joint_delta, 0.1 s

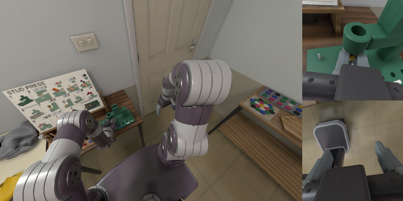R joints 29 -8 16 129 0 43 -29, 276 -309 195, 0 0 -100, 0 -100 0, 94. L joints -20 31 54 100 0 -73 0, 493 25 44, 87 -33 -37, -36 -93 0, 18. Torso joints 642. Base. Camera 7 -41 733, 54 -33 -77, -52 -86 0

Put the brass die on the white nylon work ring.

L500505502496500496500492
